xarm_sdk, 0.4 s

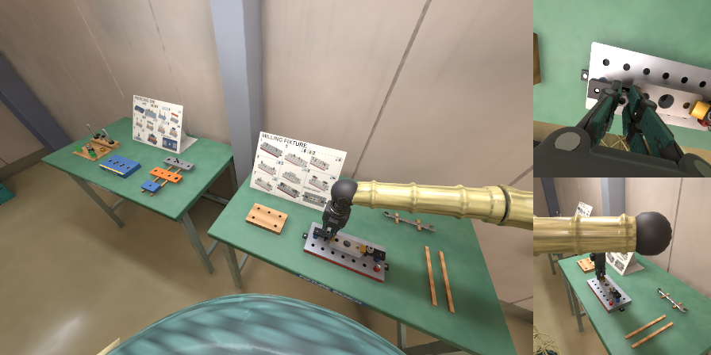R 580 -120 950, 0 0 -100, -25 -97 0, 13. Base. Camera 130 19 1642, 69 17 -70, 24 -97 0
arm.set_servo_cartesian([580.3, -119.5, 950.1, -179.8, 0.1, -14.3])
arm.set_gripper_position(99)
base.move(0.0, 0.0, 0.0)

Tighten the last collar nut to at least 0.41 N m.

arm.set_servo_cartesian([580.5, -119.8, 949.9, -180.0, -0.1, -58.1])
arm.set_gripper_position(64)
base.move(0.1, 0.0, 0.0)
